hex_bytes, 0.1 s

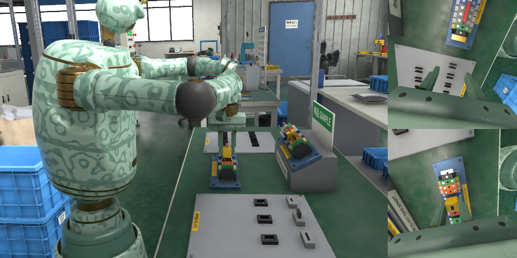R 95 343 1008, 0 100 0, -100 0 8, 26. L 116 317 1249, 1 100 0, -100 1 8, 60. Base. Camera 427, -1 26 97, 100 3 0

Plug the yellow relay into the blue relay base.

800800800800800800DB47528007FF800800800743800800800
